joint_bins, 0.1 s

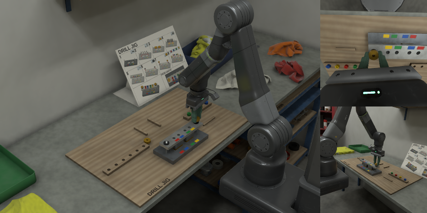R joints 3 34 107 0 39 170, 446 -85 110, 0 0 -100, -12 99 0, 27. Torso joints 481. Base. Camera -458 1136 1163, 56 -62 -55, -74 -68 0

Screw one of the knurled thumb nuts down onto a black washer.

128 128 128 128 128 128 88 128 128 128 128
